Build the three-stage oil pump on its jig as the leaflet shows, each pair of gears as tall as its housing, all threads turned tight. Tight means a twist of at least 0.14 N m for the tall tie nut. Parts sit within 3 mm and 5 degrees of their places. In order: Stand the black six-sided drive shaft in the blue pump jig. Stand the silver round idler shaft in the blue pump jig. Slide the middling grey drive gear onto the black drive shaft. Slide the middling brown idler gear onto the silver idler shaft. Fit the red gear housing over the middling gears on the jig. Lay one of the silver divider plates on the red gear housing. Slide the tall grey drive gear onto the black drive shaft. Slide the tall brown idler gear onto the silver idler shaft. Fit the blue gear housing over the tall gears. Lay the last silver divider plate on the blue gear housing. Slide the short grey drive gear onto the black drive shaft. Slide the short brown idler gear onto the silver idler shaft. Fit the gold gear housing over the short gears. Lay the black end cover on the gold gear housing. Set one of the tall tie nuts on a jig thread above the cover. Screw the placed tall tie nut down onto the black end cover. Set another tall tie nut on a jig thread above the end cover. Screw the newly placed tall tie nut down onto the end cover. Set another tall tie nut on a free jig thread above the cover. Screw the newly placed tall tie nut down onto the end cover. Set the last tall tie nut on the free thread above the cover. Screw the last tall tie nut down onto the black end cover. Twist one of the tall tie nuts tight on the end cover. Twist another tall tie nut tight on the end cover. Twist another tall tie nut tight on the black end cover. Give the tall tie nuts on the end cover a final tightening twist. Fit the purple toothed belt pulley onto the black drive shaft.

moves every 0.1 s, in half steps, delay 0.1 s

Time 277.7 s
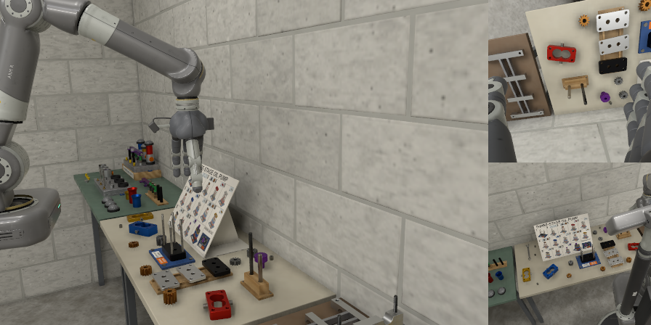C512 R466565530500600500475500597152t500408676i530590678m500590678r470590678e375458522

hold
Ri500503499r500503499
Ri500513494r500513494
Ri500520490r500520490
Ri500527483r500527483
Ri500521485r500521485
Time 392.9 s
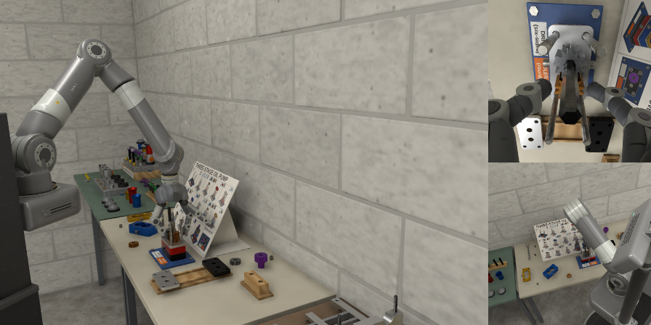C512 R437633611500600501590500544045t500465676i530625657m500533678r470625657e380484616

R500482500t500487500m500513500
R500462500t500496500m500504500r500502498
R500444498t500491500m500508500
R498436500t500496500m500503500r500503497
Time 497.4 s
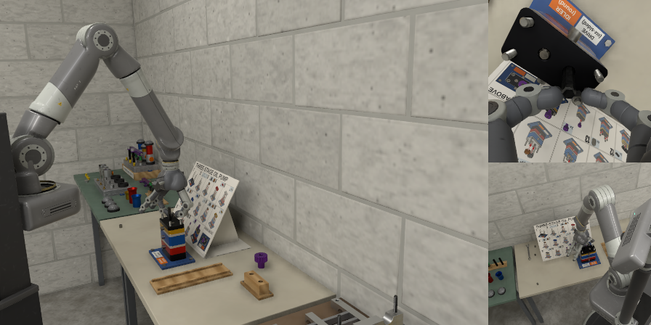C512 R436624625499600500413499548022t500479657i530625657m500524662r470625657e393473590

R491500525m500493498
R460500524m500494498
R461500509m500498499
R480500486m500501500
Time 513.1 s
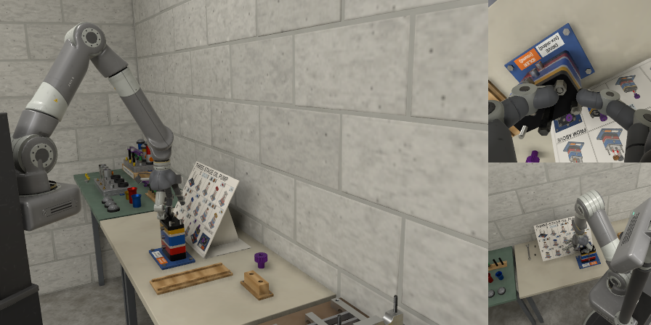C512 R428624625500600500512500599020t500475660i530622659m500518660r470625657e380472600

R476500487t500506497
R490500457t500507497
R507500461t500503498
R522500487t500500501
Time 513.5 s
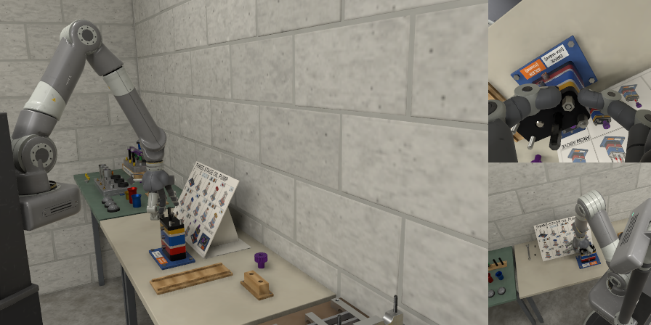C512 R422624621500600500512500599018t500479657i530622659m500520660r470625657e378470598

R528502496m500496499
R529500493t500498501m500494499
R523500517t500499500m500493498
R509500545
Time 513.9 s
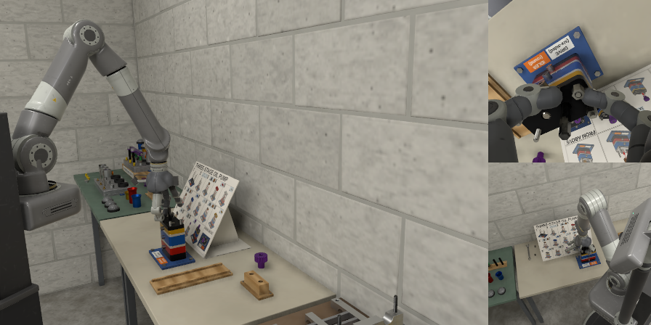C512 R427624620500600500512500599021t500479658i530622659m500523661r470625657e381470597

R491500539m500498499
R478500513m500501500
R469500507
R468500514t500505498
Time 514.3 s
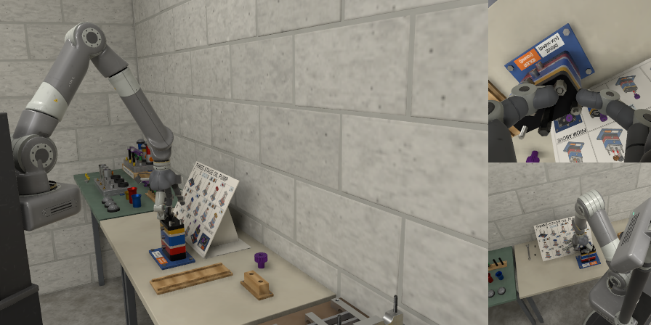C512 R428624625500600500512500599021t500474659i530622659m500518660r470625657e380472600

R481500515t500506497
Rt500507497
Rt500507497
hold
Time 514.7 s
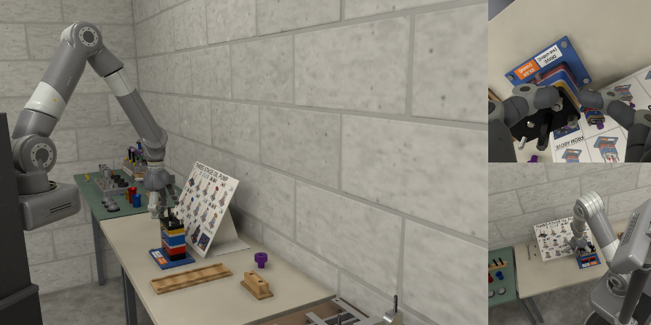C512 R423624626500600500512500599020t500476659i530622659m500519660r470625657e378471600

R502498500t500506497
R498498476t500506497e496494491
R499498453
R508498463t500502499
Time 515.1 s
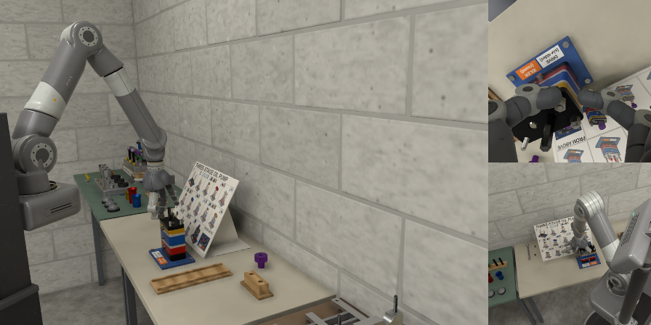C512 R422624624500600500513500599016t500480657i530622659m500519660r470625657e378470599

R522500487t500498501
R532502495t500496502
R534502494
R523500517m500494498
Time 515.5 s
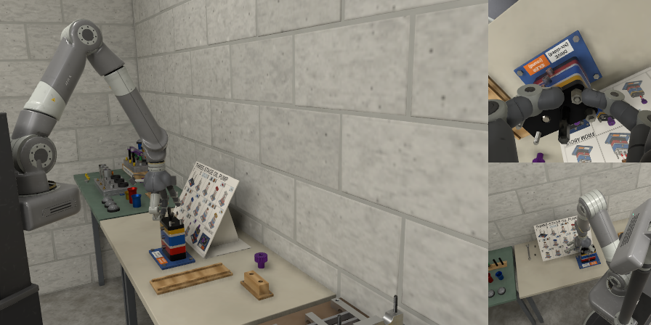C512 R426624620500600500512500599020t500481657i530622659m500524661r470625657e380470597

R508500543m500494498
R492500537m500498499
R478500513m500501500
R467500510t500504498
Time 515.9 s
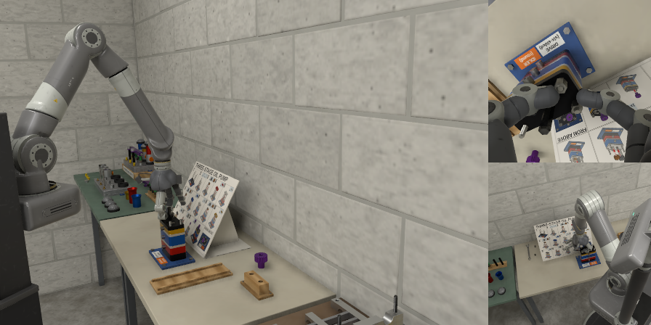C512 R429624625500600499512500599020t500475659i530622659m500518659r470625657e380472600

R467500510t500506498
R478500485t500507497
R492500457t500507497
R507500461t500503499
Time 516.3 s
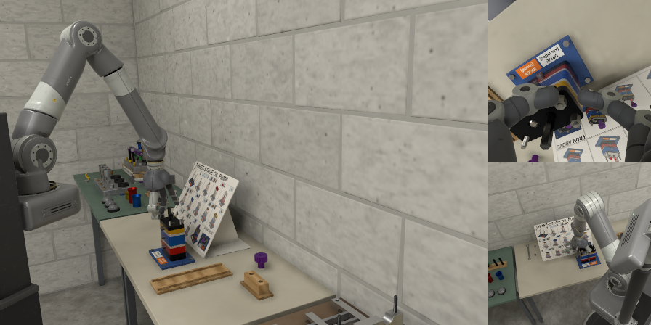C512 R423624624500600500512500599019t500477658i530622659m500519660r470625657e378470599

R520500487t500499500
R528502496m500496499
R529502493m500494498
R523500517m500493498
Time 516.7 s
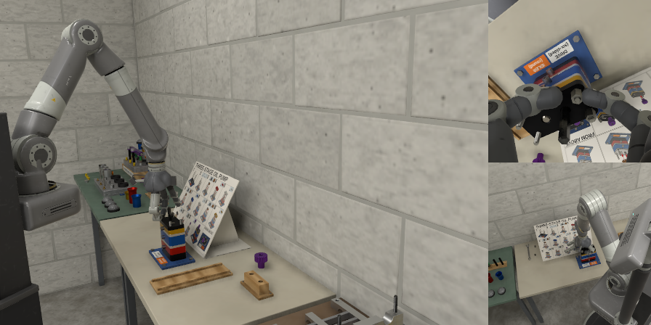C512 R425624620500600500512500599021t500479657i530623659m500524661r470625657e380470597

R509500545m500493498
R491500539m500498500
R478500513t500501500m500501500
R469500509
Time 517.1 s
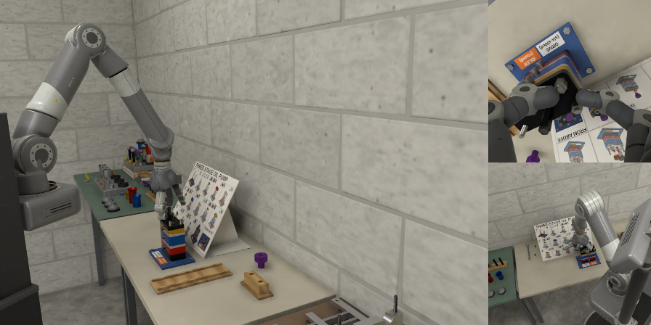C512 R429624625500600499512501599020t500474659i530623659m500517660r470625657e380472600

R469500509t500506498
R476500485
R490500457t500507497
R508500463t500503499
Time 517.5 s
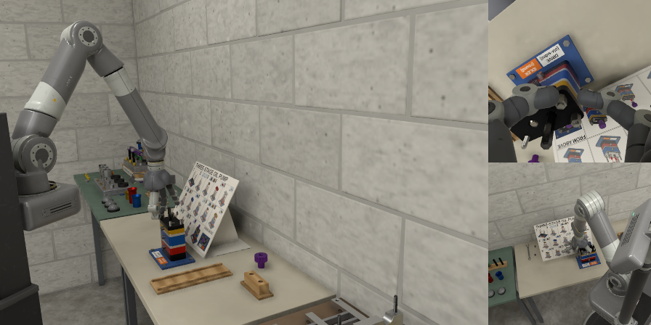C512 R423624624500600500512500599019t500477658i530623659m500519660r470625657e378470599

R522500487t500500501
R528502496t500499501
R529500493m500495498e510508508
R523500517t500499500m500494498
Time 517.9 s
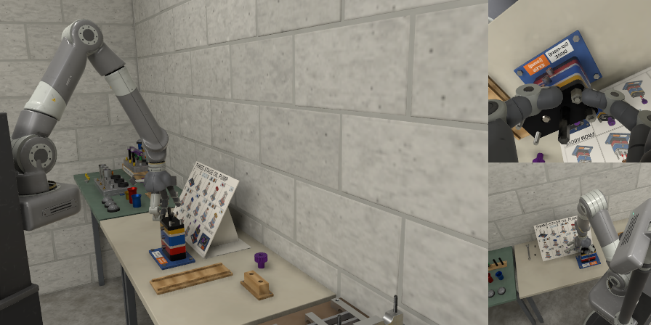C512 R426624620500600500512500599021t500480658i530623659m500524661r470625657e380470597

R509500545m500494498
R493500539m500498500
R478500513m500501500
R467502508
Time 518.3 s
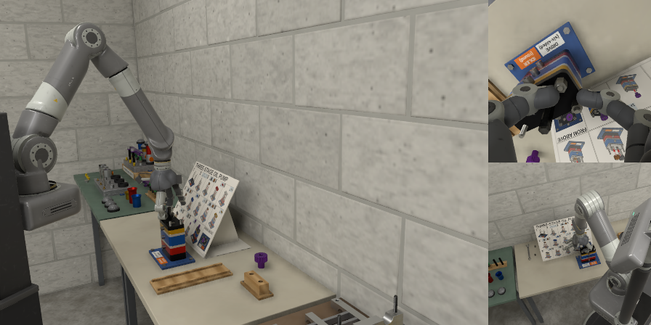C512 R429624625500600500512500599020t500475659i530623659m500518660r470625657e380472601

R468500512t500505498
R478500501t500507497
R492500483t500507497
R499500480
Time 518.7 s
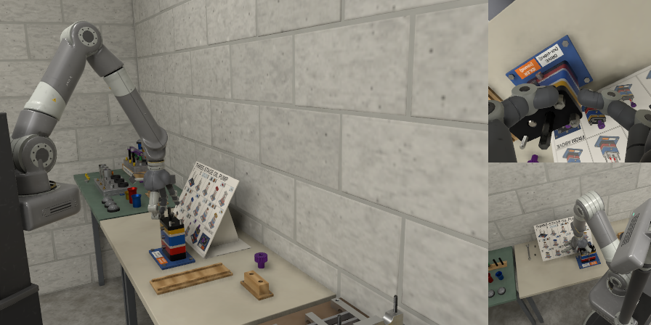C512 R423624626500600500512500599020t500476659i530623659m500519660r470625657e378471600

Rt500501500
Rt500499500
Rt500498501
R500500498
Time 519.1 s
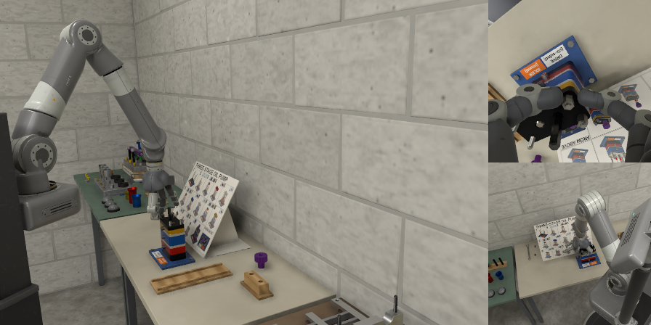C512 R422624623500600500512500599016t500480657i530623659m500519660r470625657e378470599

R499500486
R498500476
R510500481
R521498493
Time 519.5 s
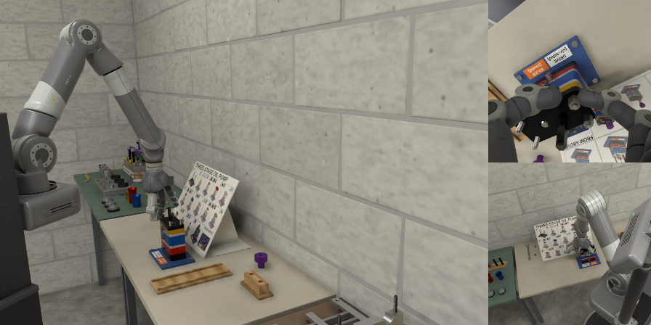C512 R422624620500600500512500599018t500479658i530623659m500520660r470625657e378469598

R532500495m500497500
R534502494m500495499
R523500517m500493498
R509498545
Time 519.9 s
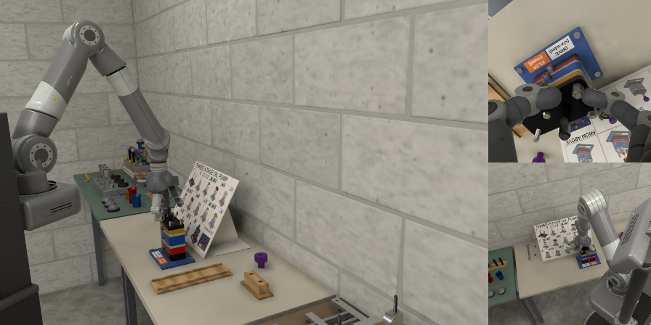C512 R427624620500600500512500599022t500478658i530623659m500523662r470625657e381470598

R492500537m500498499
R480502511m500501500
R469502509t500504498
R467500510t500505498
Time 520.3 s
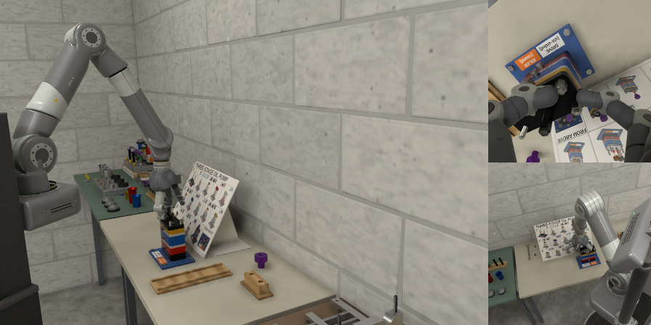C512 R427624625500600500512500599021t500474660i530623659m500518660r470625657e380472600

R476500485t500507497
R492500457t500507497
R508500463t500503499
R520500487t500499500
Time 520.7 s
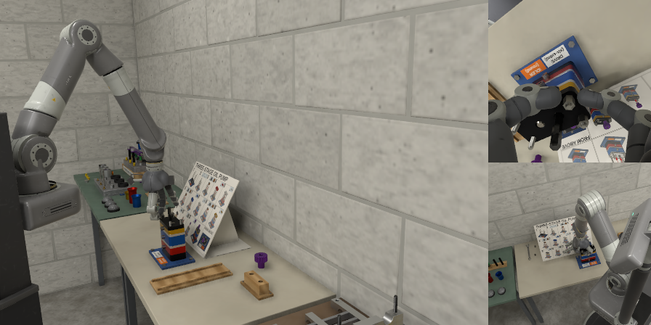C512 R422624621500600500512500599017t500479657i530623659m500519660r470625657e378469598

R528502496t500498501
R529500493m500495498
R523500517m500494498
R510500545m500493497
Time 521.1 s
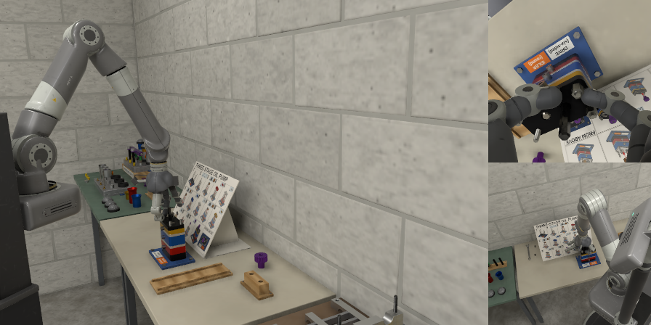C512 R427624620500600500512500599022t500479658i530623659m500523661r470625657e381470597

R491500539m500498499
R478500513
R467502508t500504498m500502501
R467502510t500506498e481496505
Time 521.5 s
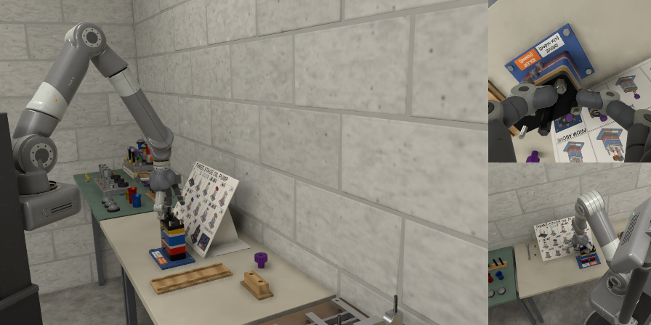C512 R428624625500600500512500599021t500474660i530623659m500518659r470625657e380471600

R476500485e486492493
R492498457t500507497
R509500461t500503499
R522500487t500499500
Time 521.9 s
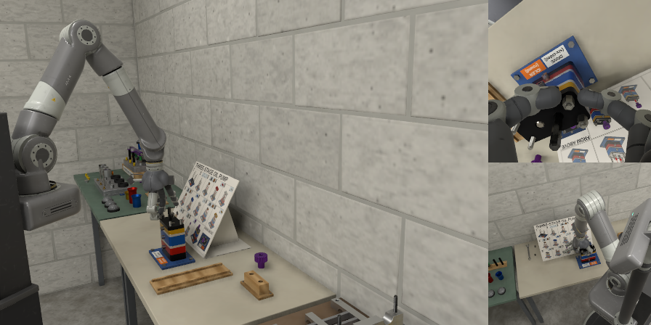C512 R422624621500600500512500599017t500479658i530623659m500519660r470625657e378470598

R528502496m500496499
R529502493m500494498
R523500517m500493498
R509500545m500493497
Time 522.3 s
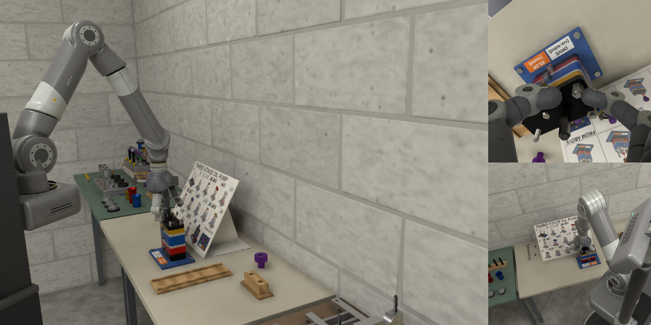C512 R427624620500600500512500599022t500479658i530623659m500523661r470625657e381470598

R491500539m500498499
R478500513m500501500
R467500508t500505499m500502501
R470500511t500506498
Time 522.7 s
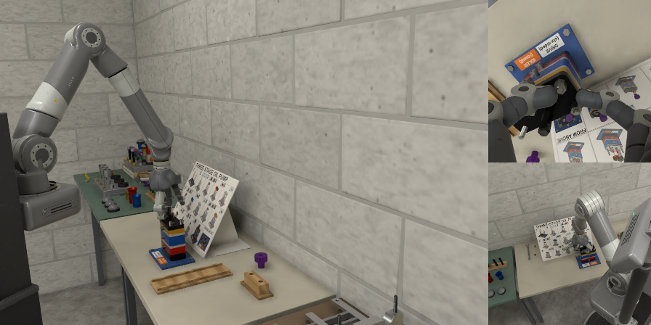C512 R427624625500600500512500599021t500474659i530623659m500518659r470625657e380472600

R479502499t500507498
R492502483t500507497
R500500482t500505498
Rt500501500
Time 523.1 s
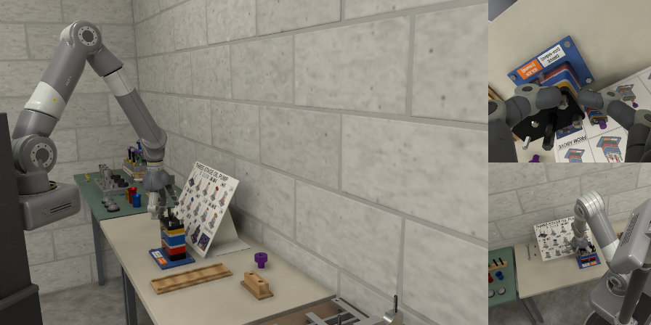C512 R423624624500600500512500599017t500479658i530623659m500519660r470625657e378470599

Rt500498501
hold
R499500496
R498500484
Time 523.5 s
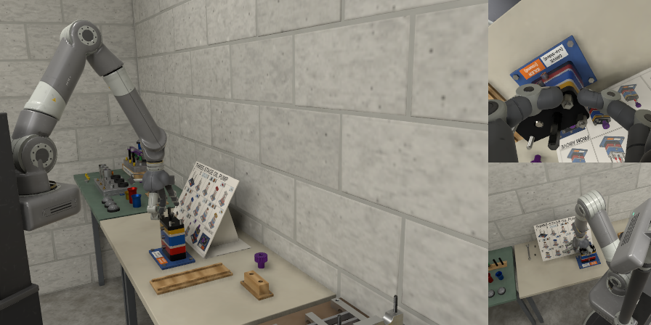C512 R423624623500600500512500599017t500479658i530623658m500519660r470625657e378470599

R498500476
R508500484
R521500493
R529500493m500496499
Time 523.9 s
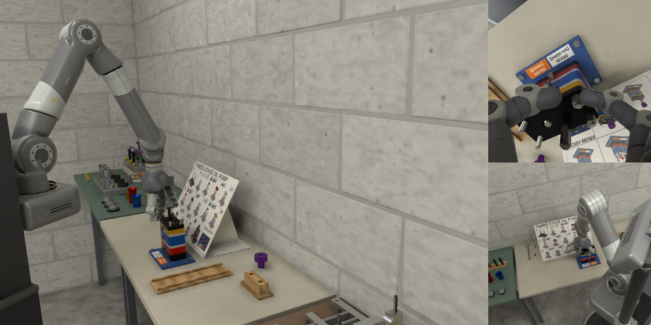C512 R423624620500600500512500599021t500479658i530623658m500523661r470625657e379469597

R529500493m500495498
R521500518m500493497
R509500545m500493497
R493500539m500498499
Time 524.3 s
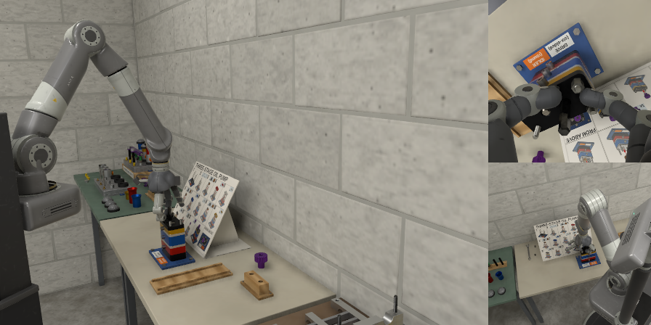C512 R428624621500600500513500599019t500478658i530623658m500520660r470625657e381471598

R478500513m500501501
R467502508t500504498
R468502512t500506498
R482502500t500507497
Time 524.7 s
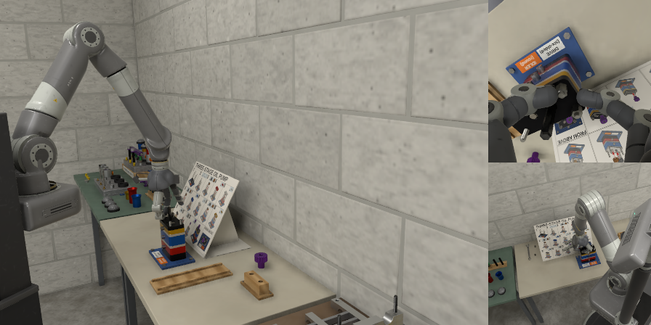C512 R426624625500600500512500599022t500474660i530623658m500519660r470625657e379471600

R498500482t500507497
R512498481t500506497
R518500490t500502499
R512502497t500499501
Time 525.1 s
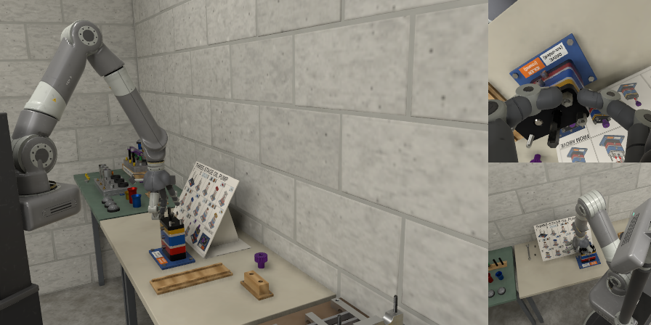C512 R424624623500600500512500599016t500480657i530623658m500519660r470625657e379470598

Rt500498501
Rt500497501
hold
R500496500
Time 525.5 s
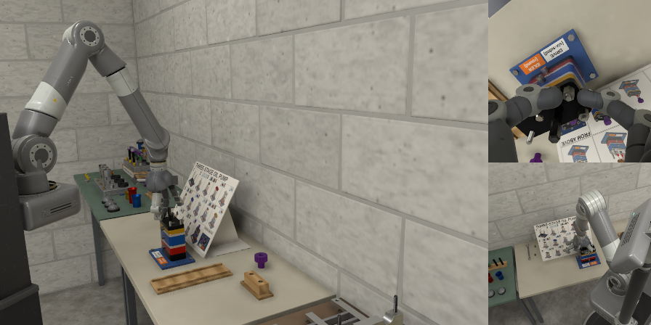C512 R426624623500600500512500599016t500479657i530623658m500519660r470625657e380471599

R500476500e480490494
R500454500
R498438500
R500428500
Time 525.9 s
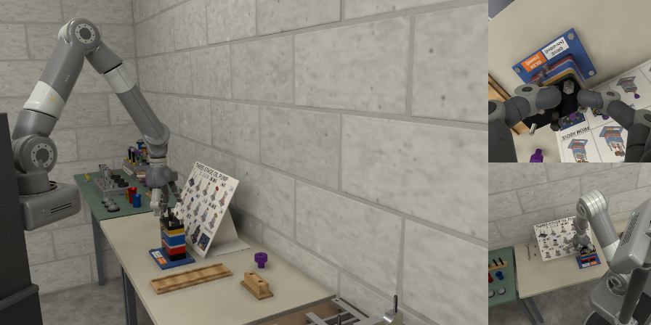C512 R426620623500600500512500599018t500478658i530623658m500519660r470625657e376468596

R502426500
R500434500
R500460500
hold
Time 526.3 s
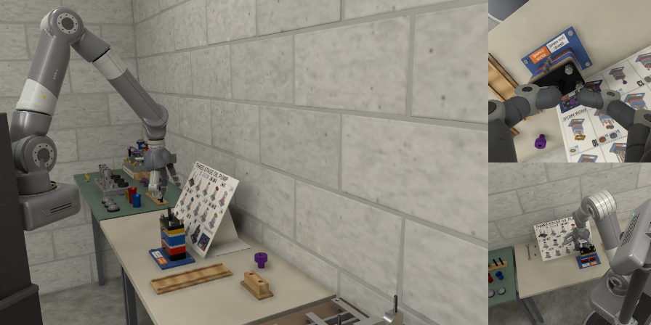C512 R425603623500600500512500599018t500478658i530623658m500519660r470625657e368462587

hold
hold
hold
hold
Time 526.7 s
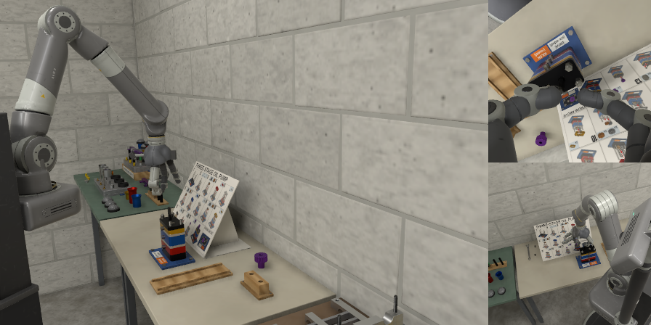C512 R426601623500600500512500599018t500478658i530623658m500519660r470625657e367461586

B500500502
B500500507
B500500514
B500500522
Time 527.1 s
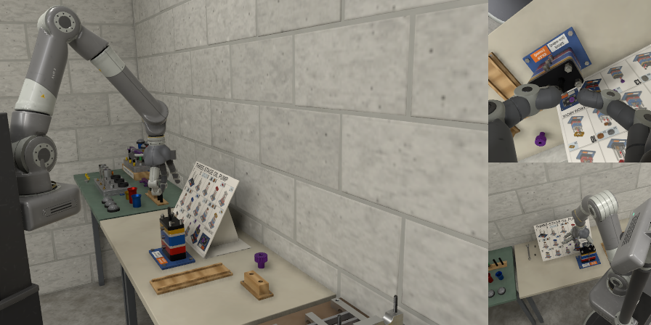C512 R425601623500600500512500599018t500478658i530623658m500519660r470625657e367461586

B500500529
R498500500 B500500536
B500500542
B500500548
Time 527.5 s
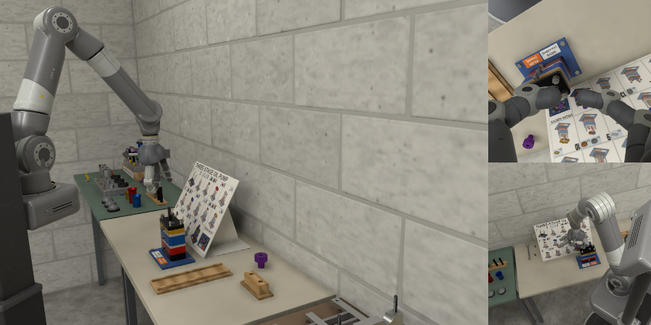C512 R417602630500600500503500600018t500478658i530623658m500519660r470625657e363461588

B500500554
R500500502 B500500559
B500500564
R498500500 B500500569
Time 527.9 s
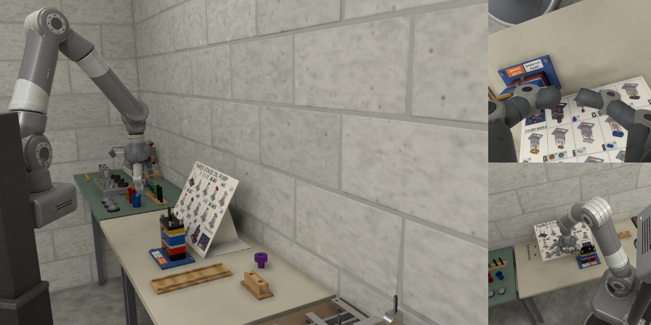C512 R402602642500600500486500599018t500478658i530623658m500519660r470625657e355461591

B500500572
B500500575
B500500578
B500500580
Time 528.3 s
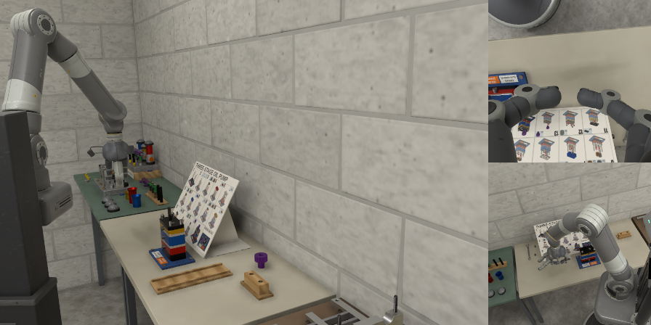C512 R377602653500600500465500594018t500478658i530623658m500519660r470625657e344461593

B500500581
B500500581
B500500581
B500500581
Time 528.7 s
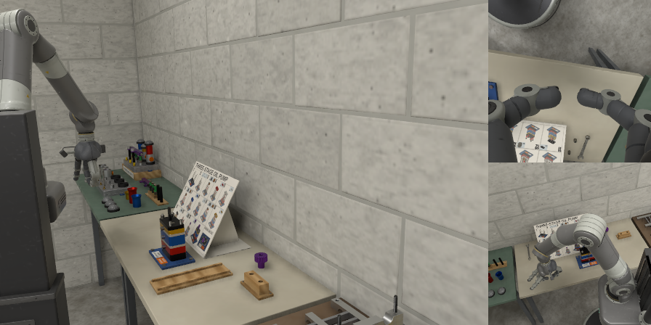C512 R348602659500600500442500582018t500478658i530623658m500519660r470625657e330461593

B500500580
B500500577
B500500574
B500500570
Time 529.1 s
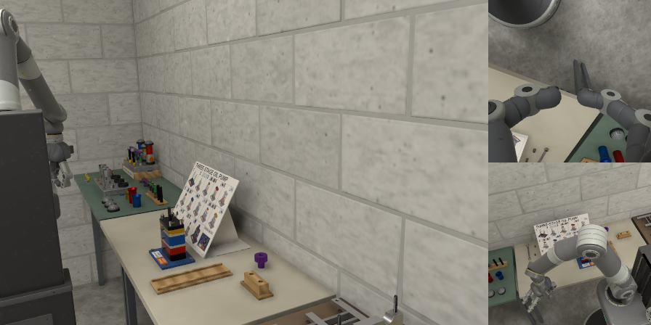C512 R319602657500600500424500565018t500478658i530623658m500519660r470625657e318461589

B500500566
B500500562
B500500557
B500500551
